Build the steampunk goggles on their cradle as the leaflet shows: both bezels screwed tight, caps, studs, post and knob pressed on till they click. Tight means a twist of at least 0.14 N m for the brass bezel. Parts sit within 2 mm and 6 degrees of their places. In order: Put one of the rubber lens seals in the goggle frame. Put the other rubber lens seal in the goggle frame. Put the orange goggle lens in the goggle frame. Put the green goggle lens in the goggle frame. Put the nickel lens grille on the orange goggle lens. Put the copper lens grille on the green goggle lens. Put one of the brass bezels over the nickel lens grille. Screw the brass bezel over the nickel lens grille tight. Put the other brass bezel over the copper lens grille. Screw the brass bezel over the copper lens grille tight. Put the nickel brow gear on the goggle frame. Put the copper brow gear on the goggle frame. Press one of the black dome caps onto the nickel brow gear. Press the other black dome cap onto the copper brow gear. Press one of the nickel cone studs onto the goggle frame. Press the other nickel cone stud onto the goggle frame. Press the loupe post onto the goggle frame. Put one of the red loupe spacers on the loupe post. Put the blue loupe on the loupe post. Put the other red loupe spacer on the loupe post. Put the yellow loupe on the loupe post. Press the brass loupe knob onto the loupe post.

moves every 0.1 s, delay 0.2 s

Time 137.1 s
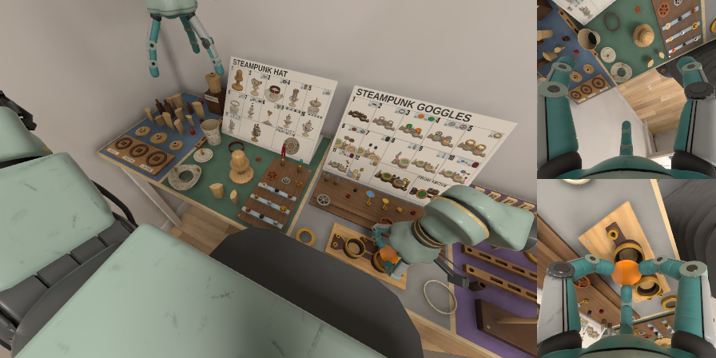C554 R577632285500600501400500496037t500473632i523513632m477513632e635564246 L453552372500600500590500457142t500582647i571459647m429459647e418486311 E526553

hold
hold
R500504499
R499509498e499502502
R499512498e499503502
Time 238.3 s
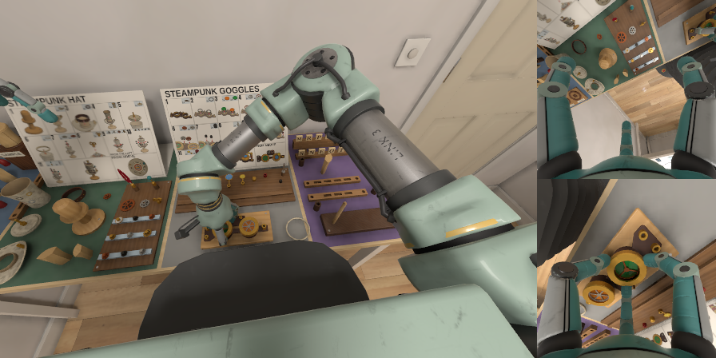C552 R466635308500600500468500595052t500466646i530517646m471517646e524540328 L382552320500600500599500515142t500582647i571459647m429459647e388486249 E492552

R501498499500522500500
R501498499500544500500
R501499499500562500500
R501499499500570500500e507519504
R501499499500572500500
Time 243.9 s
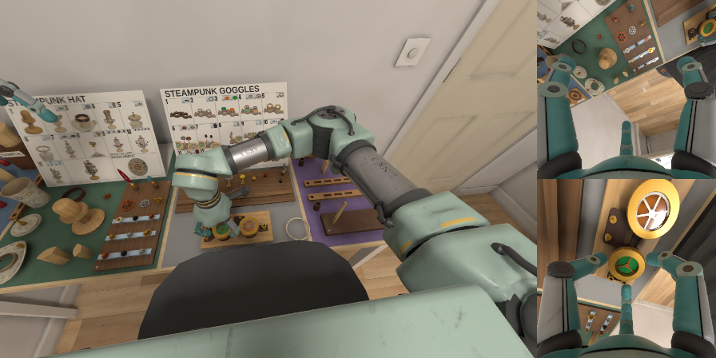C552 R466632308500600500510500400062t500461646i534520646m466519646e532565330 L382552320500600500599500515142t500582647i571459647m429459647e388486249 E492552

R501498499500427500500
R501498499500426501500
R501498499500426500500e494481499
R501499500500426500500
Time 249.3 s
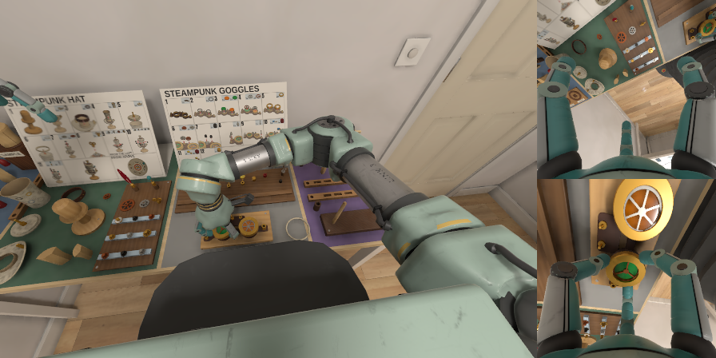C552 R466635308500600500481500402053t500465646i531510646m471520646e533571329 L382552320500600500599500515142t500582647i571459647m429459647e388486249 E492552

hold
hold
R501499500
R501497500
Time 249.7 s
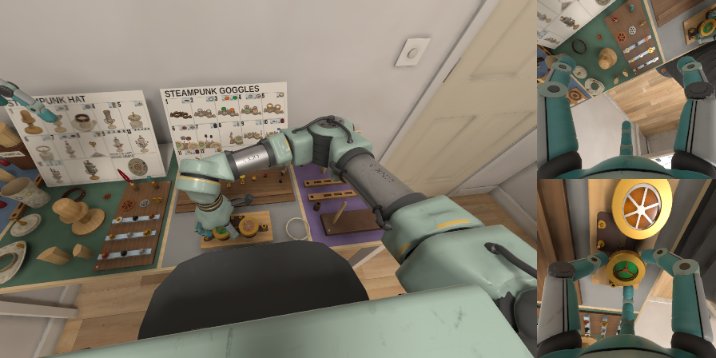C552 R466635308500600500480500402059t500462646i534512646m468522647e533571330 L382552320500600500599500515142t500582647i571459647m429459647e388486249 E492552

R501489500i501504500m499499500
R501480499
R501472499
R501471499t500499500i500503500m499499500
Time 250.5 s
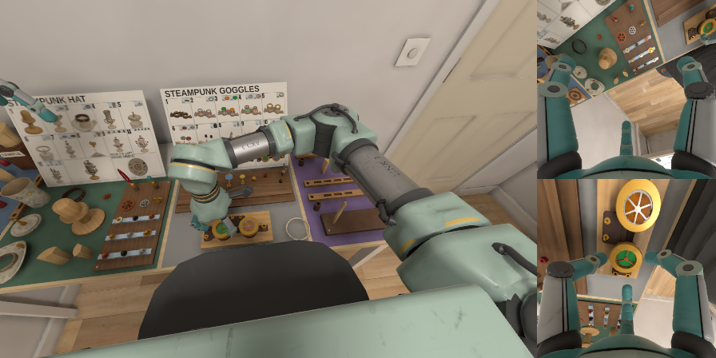C552 R466626308500600500480500402062t500461646i535518646m466520647e533565331 L382552320500600500599500515142t500582647i571459647m429459647e388486250 E492552

Ri499501500
hold
Rt500498501i501502501m498501501
Rt500487504i511506504m489506503
Rt500475504i524514504m476513503
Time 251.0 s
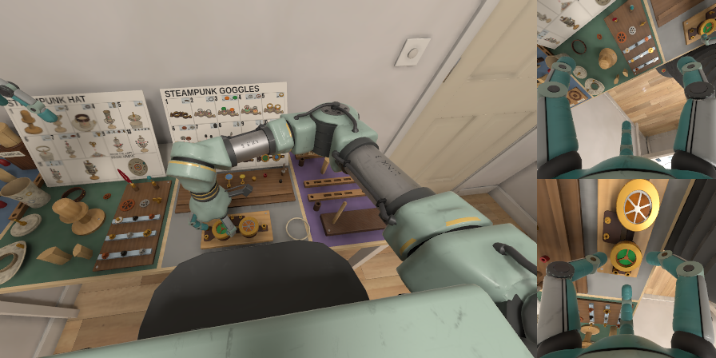C552 R466625308500600500480500402063t500461646i534520646m466520647e533564331 L382552320500600500599500515142t500582647i571459647m429459647e388486249 E492552

Rt500464500i531518500m471516500
Rt500470497i527516497m473515497
Ri516509496
Rt500492498
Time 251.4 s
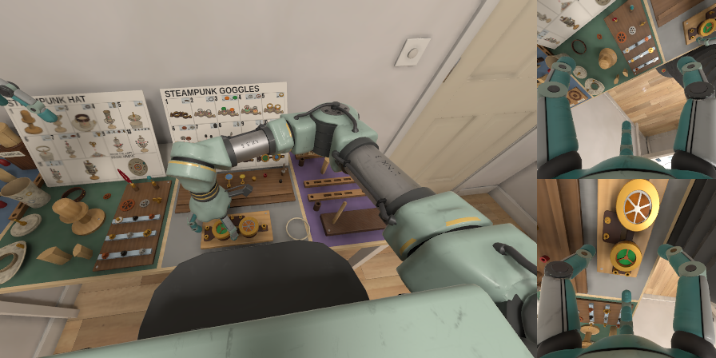C552 R466625308500600500480500402110t500437650i555532651m446531650e533564331 L382552320500600500599500515142t500582647i571459647m429459647e388486250 E492552

Rm497502499
Rt500499500
R501495499t500513500i493496500m507496500
R501488499t500513500i490494500m510494500
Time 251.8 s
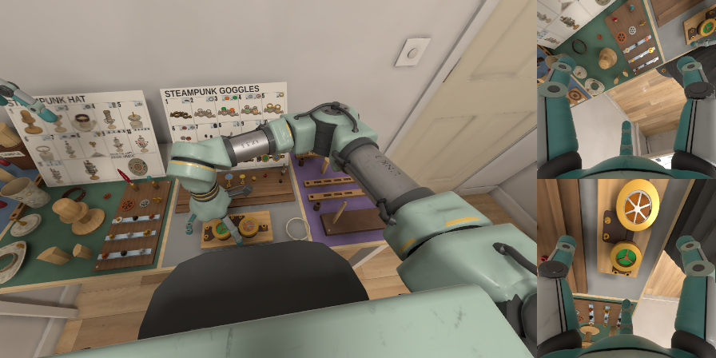C552 R466625308500600500480500402142t500418647i571541647m430540647e533564331 L382552320500600500599500515142t500582647i571459647m429459647e388486249 E492552

R502476500i490494500m510495500
R504464500500501500500t500507499i491495499m509495499
R514459505500502500500t500506500i491495500m509495500
R529462511500503500500t500505500i490495500m509494500
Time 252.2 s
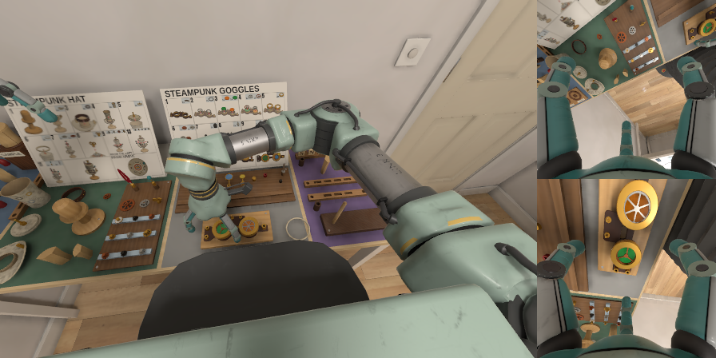C552 R466622308500600500480500402125t500430647i561535647m439535647e533562331 L382552320500600500599500515142t500582647i571459647m429459647e388486249 E492552

R544473518500504500500t500505500i490494500m510494500e546484508
R555484523500504500500t500507500i490494500m510494500e556494506
R560493525500504500500t500508500i490494500m510494500e564497504
R562497526500504500500t500508500i490494499m510494499e566497500
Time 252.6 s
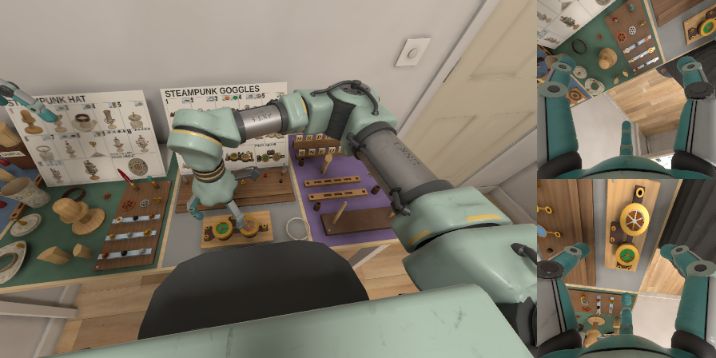C552 R476610312500600500477500403101t500438647i549528647m451528647e545554334 L382552320500600500599500515142t500582647i571459647m429459647e389486250 E492552

R562500526500504499500t500508500i490494495m510494495e565498496
R562499526500504499500t500508500i490494491m510494491
R562498526500505499500t500508499i489494487m512494487
R563499526500505500500t500511495i490494490m510494490
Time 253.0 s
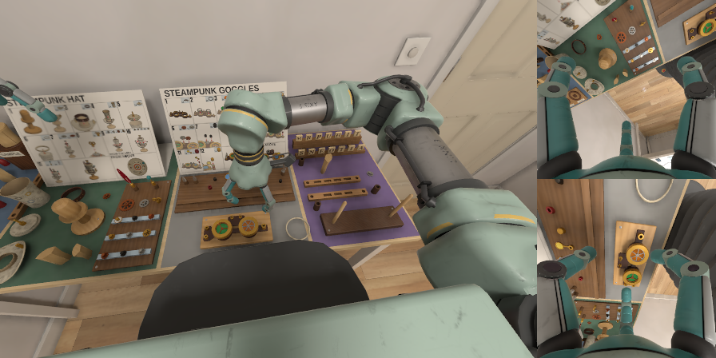C552 R492609320499600500473500404079t500446647i538522645m462522645e561553334 L382552320500600500599500515142t500582647i571459647m429459647e388486249 E492552

R563499526500504500500t500512491i490495494m510495494
R563499527500504500500t500512489i491495498m508495498
R562499527500504500500t500513490i495497499m505497499
R562499527500504500500t500510494i496498500m504498500
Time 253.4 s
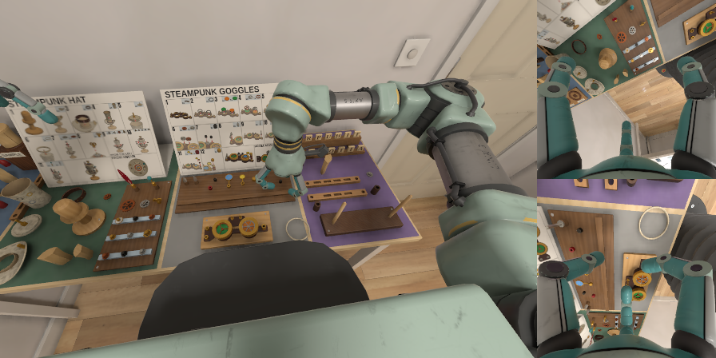C552 R512610329500600500468500405050t500459642i525515633m475515633e583553330 L381552320500600500599500515142t500582647i571459647m429459647e388486249 E492552

R562498526500504500500t500507497
R562499526501504499500t500505499
R562499526501504499500t500504500
R562499526501504499500t500495502i498499499m502498499
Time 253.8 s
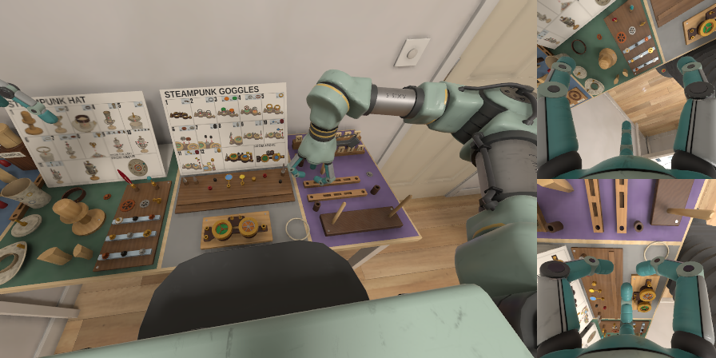C552 R532610338499600499464499407032t500473633i519511632m480512633e601551321 L381552320500600500599500515142t500582647i571459647m429459647e387486249 E492552

R562498526500504500500t500503500i500499500m500499500
R562498526500505500500
R561499526500505500500i501500501
R561499526m499501500
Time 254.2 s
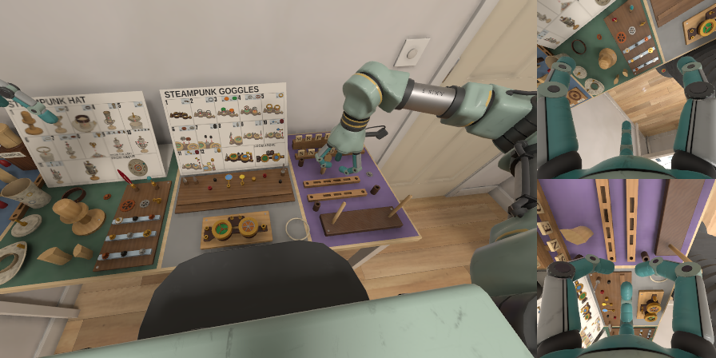C552 R552610348500600500460500408030t500473634i518511632m482510632e613550312 L381552320500600500599500515142t500582647i571459647m429459647e387486249 E492552

R562499526501504499500
R562498527501504499500
R561498527501504499500
R561499526500504500500
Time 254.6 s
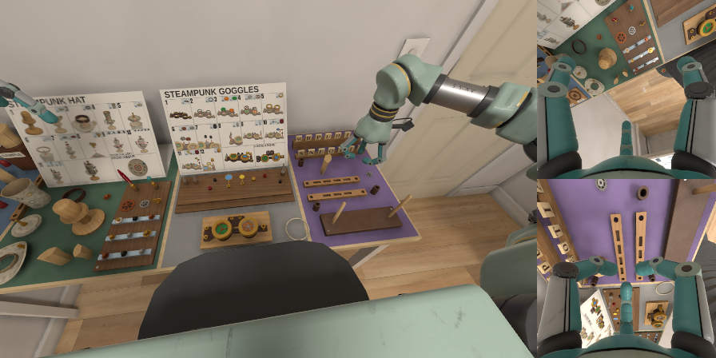C552 R572610357500600499455499410028t500478633i519511633m481511632e620549306 L381552320500600500599500515142t500582647i571459647m429459647e387486250 E492552

R558506524500504500500
R552518521500505500500
R539535516501504499500
R523549509501504499500
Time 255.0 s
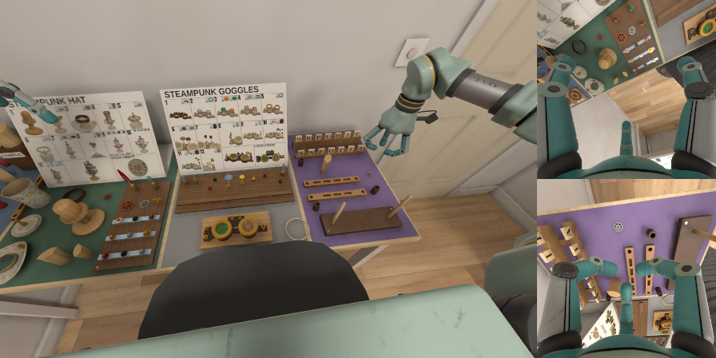C552 R593611367499600499451499413028t500478633i519511633m481511632e623550303 L381552320500600500599500515142t500582647i571459647m429459647e387486250 E492552

R510556504501504499500
R503556500501504499500
R500549499501503500500
R500538498
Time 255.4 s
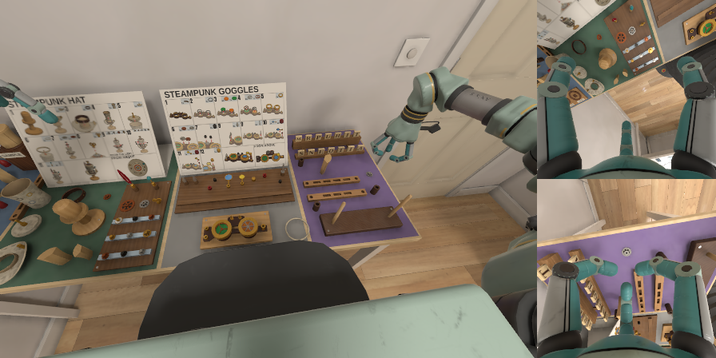C552 R601624371500600499447499415028t500478633i519511633m481511632e622555304 L381552320500600500599500515142t500582647i571459647m429459647e387486249 E492552

R500525499
hold
hold
hold
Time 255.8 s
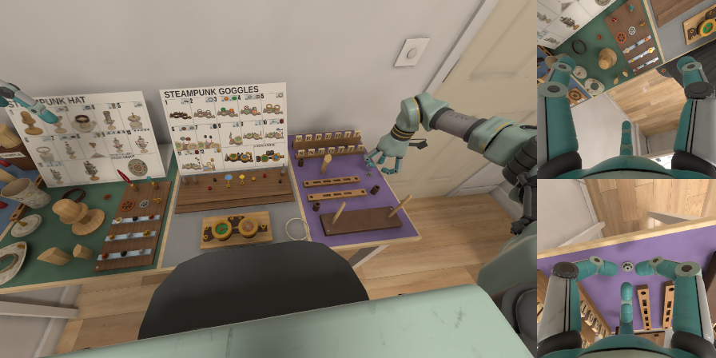C552 R602638371500600500445499416028t500478633i519511633m481511632e620562304 L381552320500600500599500515142t500582647i571459647m429459647e387486249 E492552

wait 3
R499498498
R498498498
hold
hold
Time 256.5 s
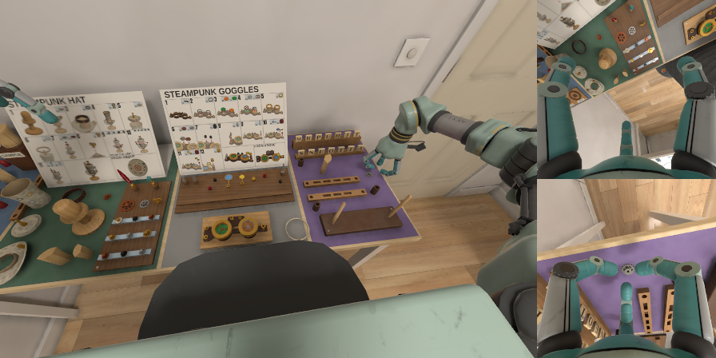C552 R602640371500600500445500416028t500478633i519511633m481511632e620563304 L381552320500600500599500515142t500582647i571459647m429459647e387486249 E492552

hold
R493499498
R488502497
R487510497
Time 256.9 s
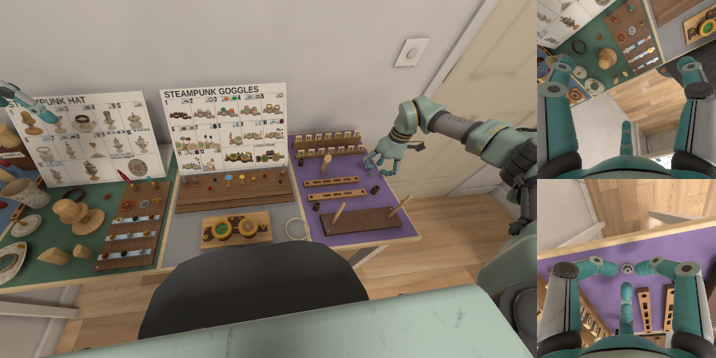C552 R601640370500600500445500416028t500478633i519511633m481511632e620563304 L381552320500600500599500515142t500582647i571459647m429459647e387486249 E492552

R490519498
R495523499
R498520499
R499512499
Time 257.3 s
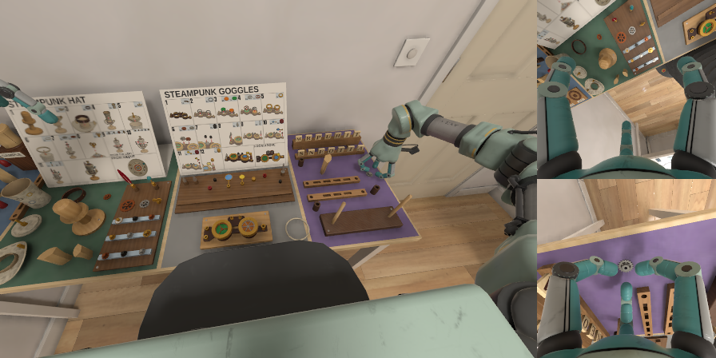C552 R598644370500600500445500416028t500478633i519511633m481511632e619565305 L381552320500600500599500515142t500582647i571459647m429459647e387486250 E492552

R500505499
hold
hold
hold
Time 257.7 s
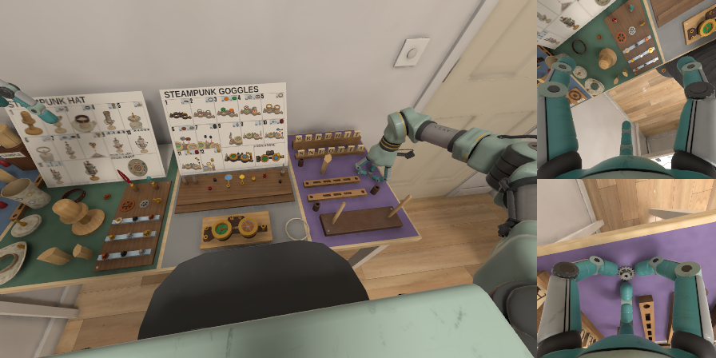C552 R597648370500600500445500416028t500478633i519511633m481511632e618567306 L381552320500600500599500515142t500582647i571459647m429459647e387486249 E492552

Rt500505500i495498500m504498500
hold
Ri495497500m504498500
Rt500504500i495497500m504498500
Rt500499500i500499500m504498500
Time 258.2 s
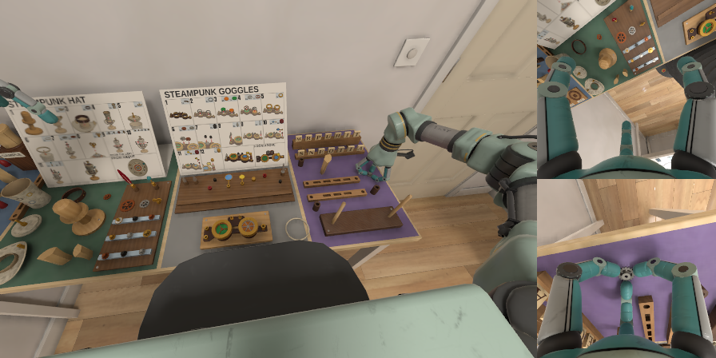C552 R597648370500600500445500416020t500483633i515509633m484509632e618568306 L381552320500600500599500515142t500582647i571459647m429459647e387486249 E492552

Rt500500499i498499498m502499499
Rt500502498i495497496m504497497
Rt500503498
Rm504498497
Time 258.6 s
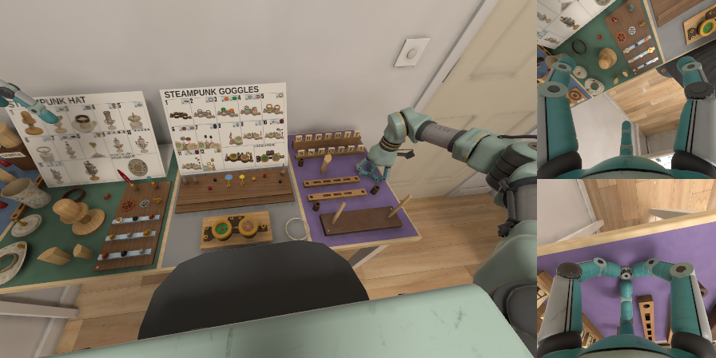C552 R597648370500600500445500416018t500482632i514508633m485509633e618567306 L381552320500600500599500515142t500582647i571459647m429459647e387486250 E492552

Ri494497497
R500495499
R500488499
R500476499
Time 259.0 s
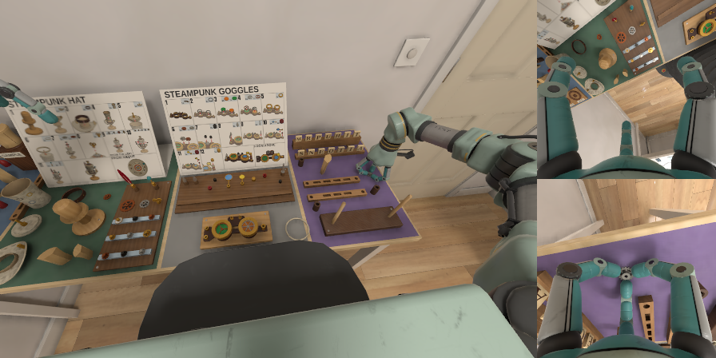C552 R597648370500600500445500416018t500482632i514508633m485508633e618567306 L381552320500600500599500515142t500582647i571459647m429459647e387486250 E492552

R500462499
R500448499
R499437498
R497431498
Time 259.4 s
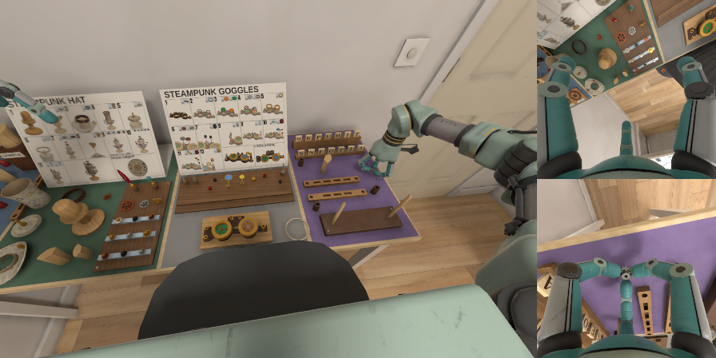C552 R597638370500600500445500416018t500482632i514508633m485508633e620563305 L381552320500600500599500515142t500582647i571459647m429459647e387486249 E492552

R495429496
R483438492t500504498i495496496m506497496
R465454485t500504497i494495495
R448472479t500505497m507497495e494486506
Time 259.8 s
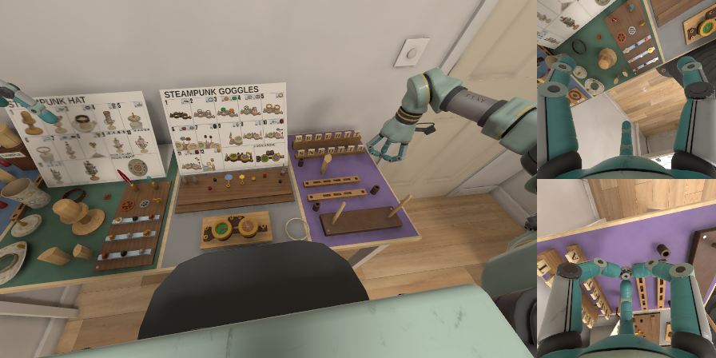C552 R596619370500600500445500416018t500482632i514508633m485508633e622555304 L381552320500600500599500515142t500582647i571459647m429459647e387486249 E492552

R438486475t500504497m506497496
R434494473i494496496
R432498472t500504498i495496497m505498497
R432499472499500500500
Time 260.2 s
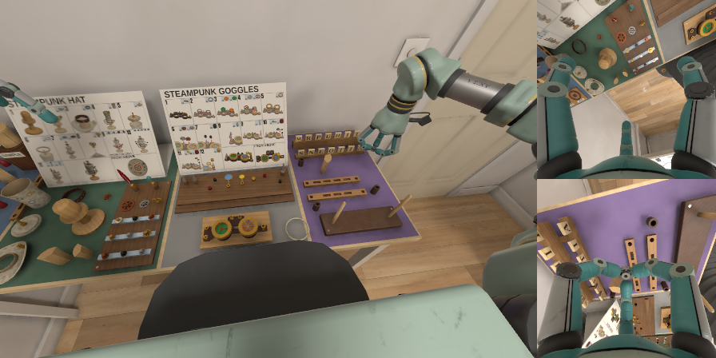C552 R578609362500600501445500416018t500482632i514508633m485508632e620549305 L381552320500600500599500515142t500582647i571459647m429459647e387486250 E492552

R432499472t500503498i496497497m504498497
R433499473
R433499472
R433499472
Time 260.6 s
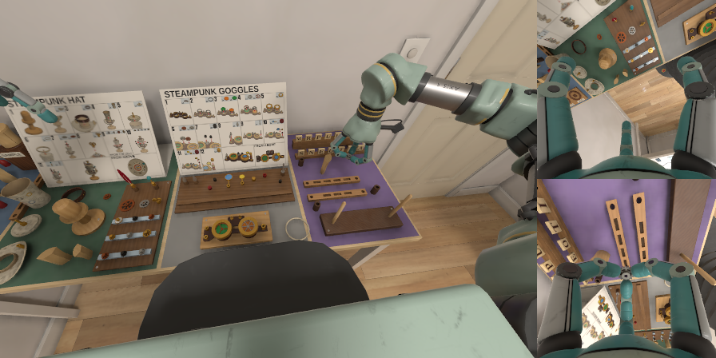C552 R559609355500600500445500416018t500482632i514508633m485508632e615550310 L381552320500600500599500515142t500582647i571459647m429459647e387486250 E492552

R433499472
R433499473
R433499473
R433499472
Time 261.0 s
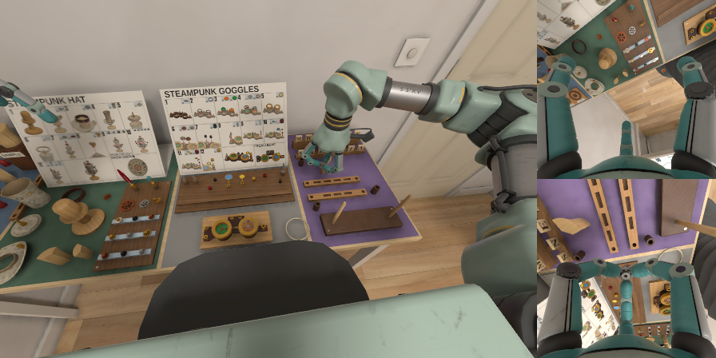C552 R537609346500600500445500416018t500482632i514508633m485508632e604551319 L381552320500600500599500515142t500582647i571459647m429459647e387486249 E492552

R433498472
R433498472
R433499473
R433499473
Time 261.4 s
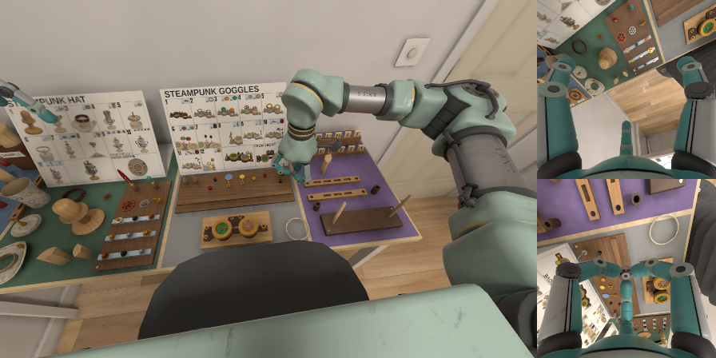C552 R515609337500600500445500416018t500482632i514508633m485508632e587553328 L381552320500600500599500515142t500582647i571459647m429459647e388486249 E492552

R433499473
R434499472
R434500472
R440510474
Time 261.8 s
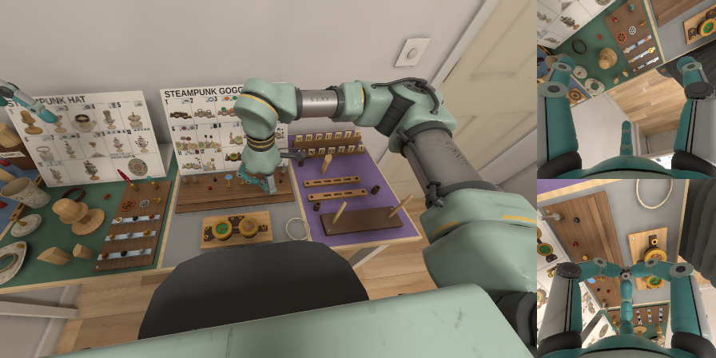C552 R493609328501600500445500417018t500482632i514508633m485508632e566554333 L381552320500600500599500515142t500582647i571459647m429459647e388486249 E492552

R451526479
R467542485i496496496m503497498
R483553492
R494551496
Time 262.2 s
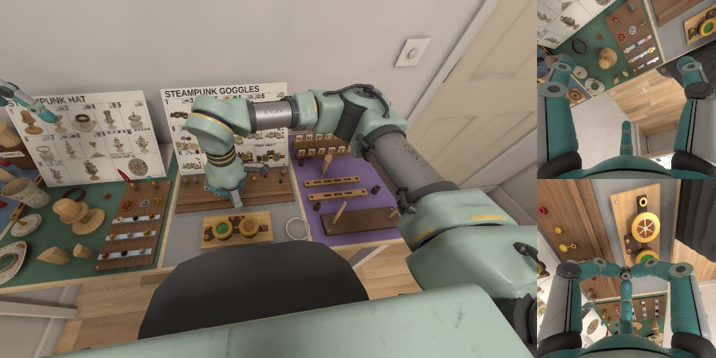C552 R474614320501600500445500416018t500482632i514508633m485508632e545557334 L382552320500600500599500515142t500582647i571459647m429459647e388486249 E492552

R500542498
R501528499t500505497i495496496m505498497
hold
R501505499m505497497
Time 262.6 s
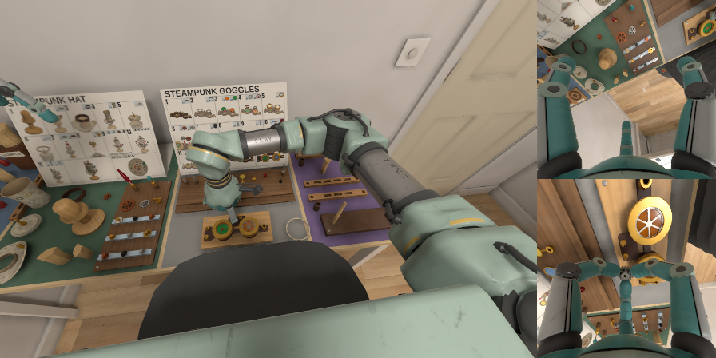C552 R471630319500600499445500416018t500482632i514507632m485508632e540568331 L382552320500600500599500515142t500582647i571459647m429459647e388486249 E492552

Ri495495496
hold
Rt500506497
R501499499i494495496
hold
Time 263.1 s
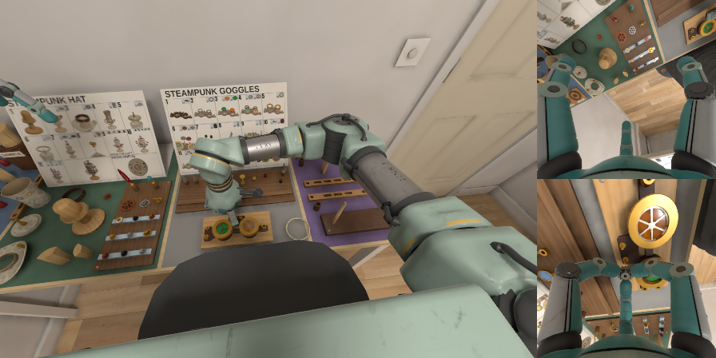C552 R471633319500600500445500416018t500482632i514507632m485508632e540571331 L382552320500600500599500515142t500582647i571459647m429459647e388486249 E492552

R501499499t500506496
R502499499
hold
hold
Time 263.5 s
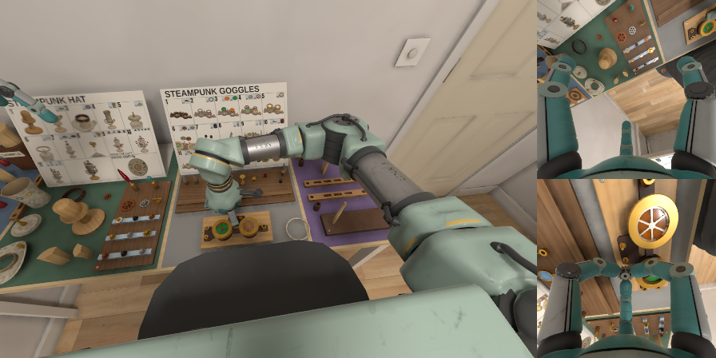C552 R471633319500600500445500416018t500482633i514507632m485508632e540571331 L382552320500600500599500515142t500582647i571459647m429459647e388486249 E492552

hold
hold
R501507499
R500514498
R501518498
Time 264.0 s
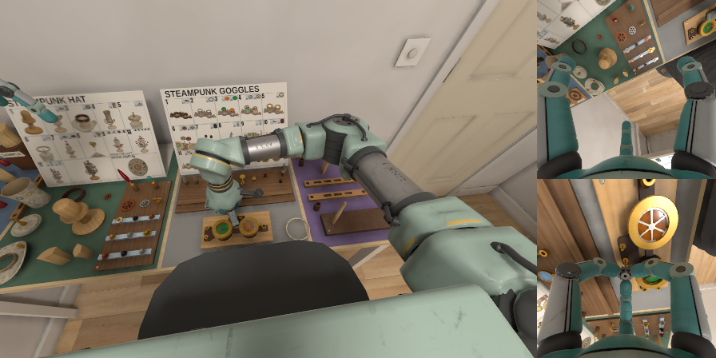C552 R471633319500600500445500416018t500482633i514507632m485508632e541571331 L382552320500600500599500515142t500582647i571459647m429459647e388486249 E492552

R501516498
R501510499
hold
hold
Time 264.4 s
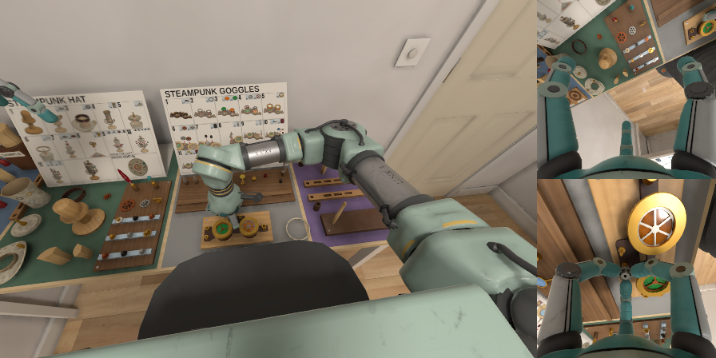C552 R471638319500600500445500416018t500482633i514507632m485508632e540575330 L382552320500600500599500515142t500582647i571459647m429459647e388486249 E492552

hold
R501499499
hold
R501501499
R501505499
R501507499
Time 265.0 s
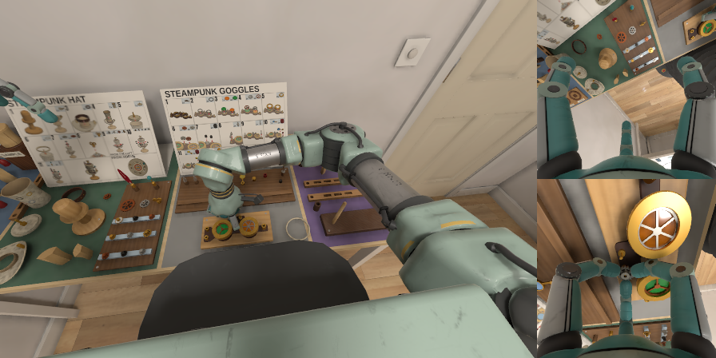C552 R471640318500600500445500416018t500482633i514507632m485508632e540576330 L382552320500600500599500515142t500582647i571459647m429459647e388486249 E492552

hold
hold
hold
hold
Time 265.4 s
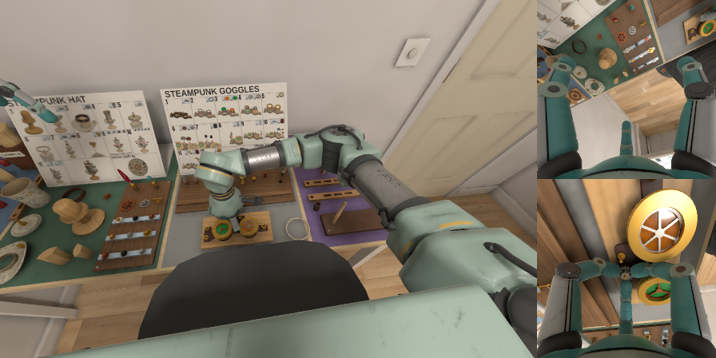C552 R471642318500600500445500416018t500482633i514507632m485508632e540577330 L382552320500600500599500515142t500582647i571459647m429459647e388486249 E492552

hold
Ri495494496
L499498497500499500500
L496497494500497500500
L491496489501495500500
L487495484501493500500
L483495479501491500500
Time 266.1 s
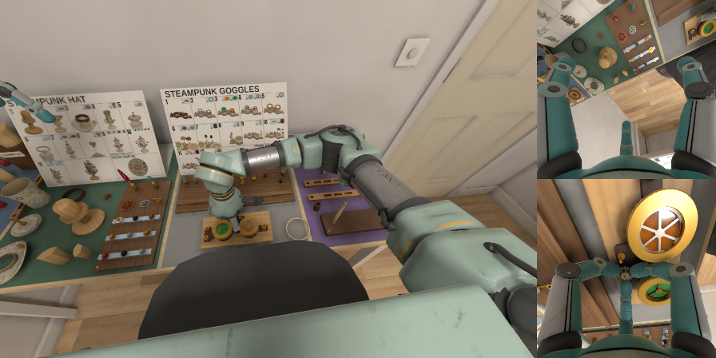C552 R471642318500600500445500416018t500482633i514507632m485508632e540577329 L381552319500600500599500517142t500582647i571459647m429459647e388486249 E492552

L479494475501489500500
L476495471501487500500e487507475
L474497466501485499500e484510471
L473500462501483498500e482513467
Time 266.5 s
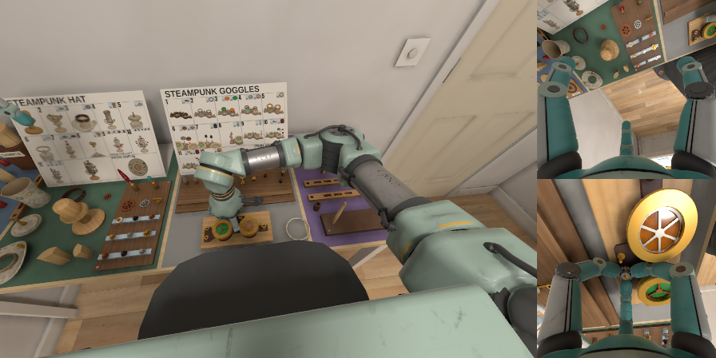C552 R471642318500600500445500416018t500482633i514507632m485508632e540577330 L375551313501600501596499527142t500582647i571459647m429459647e386486243 E492552

L472503459501482497500e482515465
L472506457501481496500e481518463
L474511456501480495500e481522462
L477516455500480494500e480527462
